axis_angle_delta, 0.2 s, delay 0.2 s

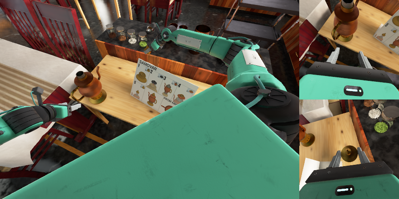R 741 -372 248, 57 38 -73, 56 -83 0, 53. L 531 191 258, 53 -36 -77, -56 -83 0, 63. Base. Camera 113 -33 769, 43 -24 -87, -49 -87 0

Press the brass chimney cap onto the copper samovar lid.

right position: 2.2 9.1 6.1; rotation: 0.02 0.09 -1.00 1.2; gripper: 4.3
left position: 0.0 0.0 0.0; rotation: -0.96 0.17 -0.20 0.1
base: 0.0 0.0 0.0
